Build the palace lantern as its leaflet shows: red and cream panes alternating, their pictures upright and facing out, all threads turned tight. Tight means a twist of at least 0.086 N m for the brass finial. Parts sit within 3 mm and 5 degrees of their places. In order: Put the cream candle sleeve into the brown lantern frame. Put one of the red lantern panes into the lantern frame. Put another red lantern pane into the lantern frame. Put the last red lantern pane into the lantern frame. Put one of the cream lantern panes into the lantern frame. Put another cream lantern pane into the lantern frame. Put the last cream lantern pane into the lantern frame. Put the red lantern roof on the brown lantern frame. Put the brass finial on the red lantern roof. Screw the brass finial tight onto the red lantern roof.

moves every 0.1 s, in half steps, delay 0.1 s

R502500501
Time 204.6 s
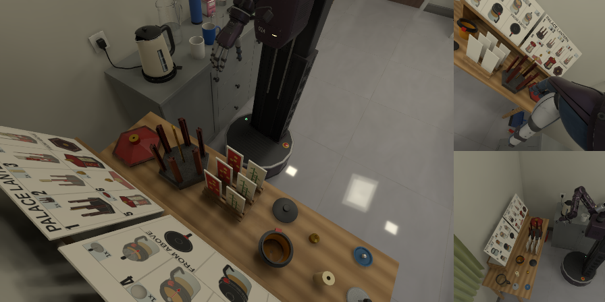C557 R499609414500600500434500425081t513490603i518589604m503590605r489590602l476588586e468538474

hold
Ri501500500r500491501l500498501
Rm501500500r500464495l502480506
Ri502500500m502500500r502447473l505455497
Rr502458456l506449473
Rr502481463l503469461
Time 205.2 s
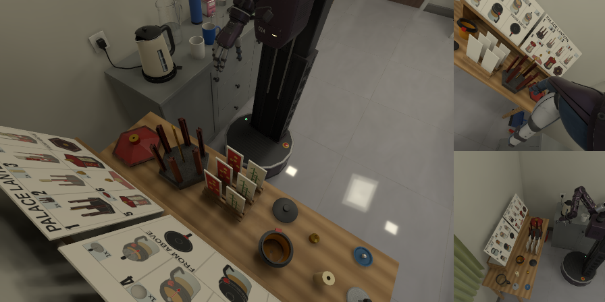C557 R499609414500600500434500425081t513490603i519589604m505590605r490542586l480552589e468538474

Rl502491469
Rl500500489
Rr500501496l501500496
Rr500501497 B501503501
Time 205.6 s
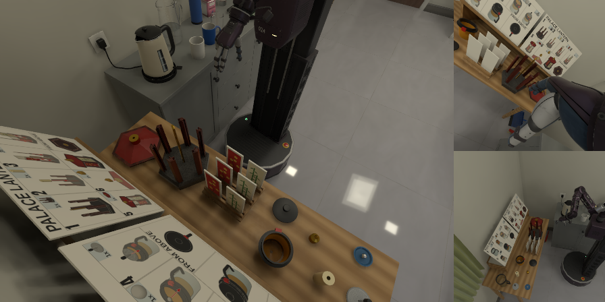C557 R499609414500600500434500425081t513489603i520589604m505590605r491533558l482532552e468538474

Rr500500499 B505510505
Rr500500499 B511519510
B516529515
B521539520
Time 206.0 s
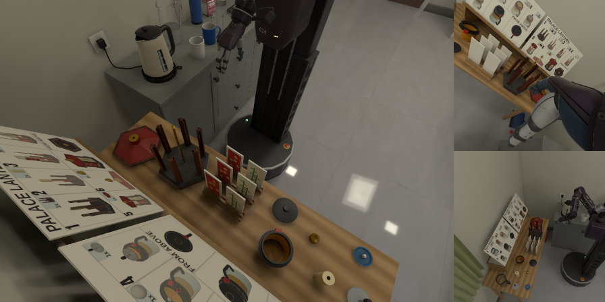C557 R502608408500600499435500424081t513489603i520589604m505590605r492533556l482532551e472538464

B525547523
R503500497 B528553526
B530558529
B531560530
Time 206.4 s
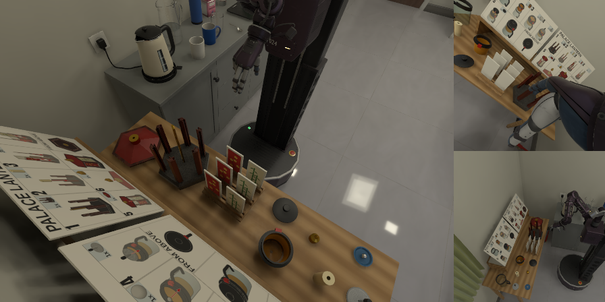C557 R517609382500600500441500420081t513489603i520589604m505590605r492534555l482532550e483538436

B532562531
B532561531
B530559530
B528555528
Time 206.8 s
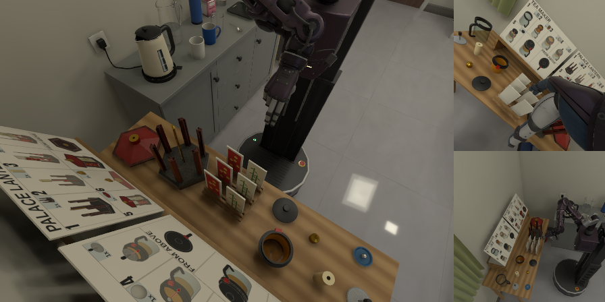C557 R538609352500600500448500415081t513489603i520589604m505590605r492534555l482532550e499538403

B525549525
B522542521
B518533517
B514524512
